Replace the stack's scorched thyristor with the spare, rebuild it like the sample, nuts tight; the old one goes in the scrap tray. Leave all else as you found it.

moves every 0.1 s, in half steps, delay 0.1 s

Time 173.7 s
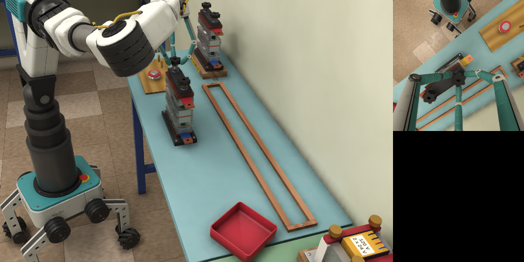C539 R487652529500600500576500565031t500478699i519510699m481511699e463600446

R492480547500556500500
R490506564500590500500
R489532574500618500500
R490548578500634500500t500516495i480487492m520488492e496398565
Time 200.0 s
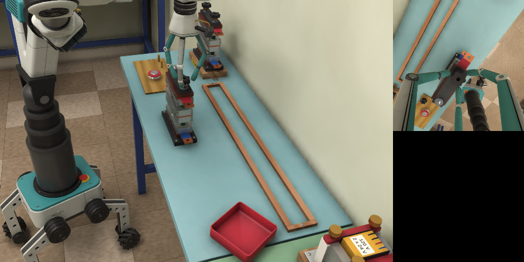C539 R495656504500600500401500484045t500471699i526515699m475515700e429570445

R496498501500656500500e504506498
R498498500500656500500e503508496
R498496500500658500500e500500500
R498496502500658500500e500498502
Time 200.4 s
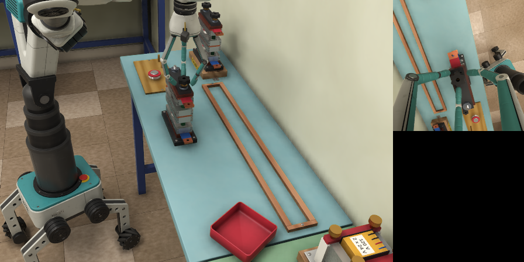C539 R495656504500600500424500565045t500471699i526515699m475515700e429571445

R496496502500656500500e502502500
R496498502500656500500t500503500i498499500m503498500e505510493
R496498501500656500500t500505500i493496500m504497500e499492504
R498498500500648500500i496498500m504497500
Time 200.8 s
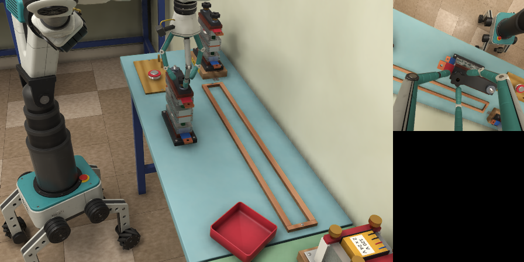C539 R495656505500600500502500600042t500473699i524514699m477514700e429570445

R496498501500610500500t500505500i496498500m505497500
R496496501500554500500t500505500i497498500m501500500
R496496501500478500500t500507498i490495498m510494497
R498498500500412500500t500513496i483490494m519488493
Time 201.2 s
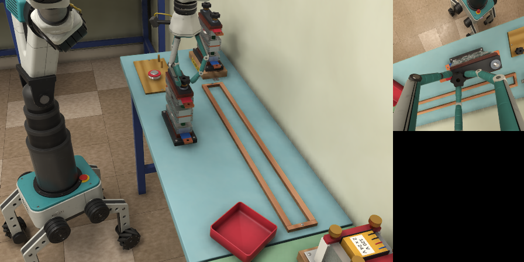C539 R495656505500600500554500584034t500477700i519511699m479513700e427565448

R498498500500368500500t500513495i483489493m522487492e532582450
R498496500500350500500
R498496500500344500500t500513496i484490494m520489493
R498496502500344500500
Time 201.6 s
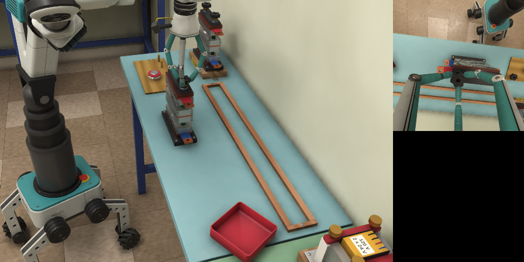C539 R495656504500600500489500599031t500478698i518510699m480511699e432578441

R498496502500344500500
R498496502500344498500t500515496i482490493m521488492
R498496502500342498500
R496496502500342500500t500517495i479489492m523486491e532570482
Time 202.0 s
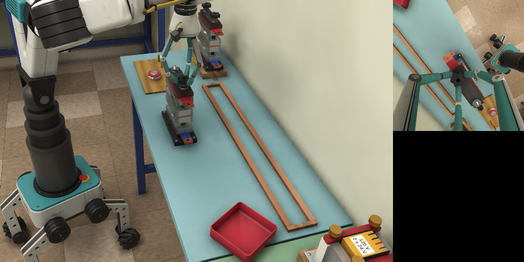C539 R495656504500600500416500555031t500478699i518510699m481512699e437590436

R496496502500342500500t500519494i476487490m525484489
R496496502500342500500t500520494i475486490m527484489
R497496504500342500500
R495496505500342500500
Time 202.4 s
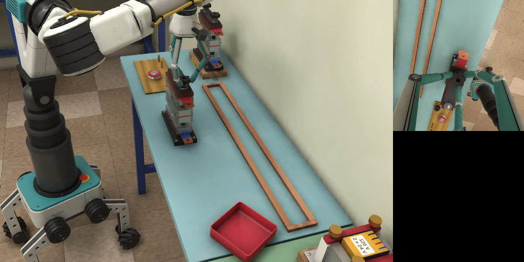C539 R495656504500600500405500470030t500478698i518510699m481511699e442599435

R495496505500342500500e508518497
R494496503500344500500
R494496503500344500500e494494499
R494496503500342500500i474487489m525483489
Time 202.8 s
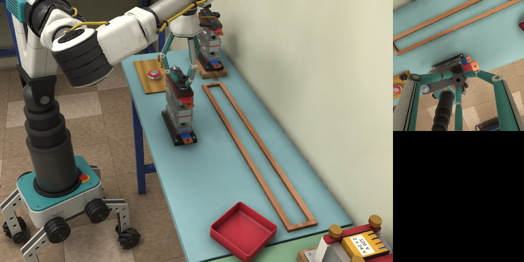C539 R495656504500600500462500407030t500478698i518510699m481512699e444603434

R494496503500342500500e492492499
R494496503500342500500e496498499
R494496501500342500500e494496499
R494496501500342500500e494496499
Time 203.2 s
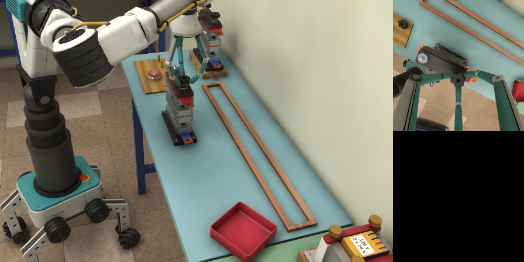C539 R495656504501600500547500412030t500479698i518511699m481511699e443602434

R494496501500342502500
R494496501500344502500e494494499
R494496501500344500500
R494496499500352500500
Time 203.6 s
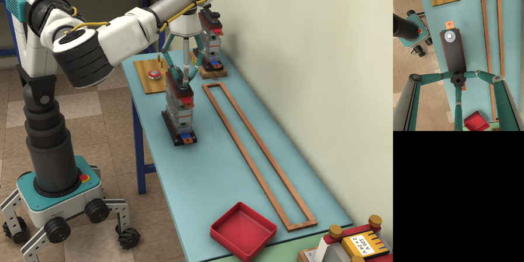C539 R495656505500600500598500480030t500479698i517511698m480511699e443602434

R496496499500392500500
R496496501500438500500i475485490m528483489
hold
hold
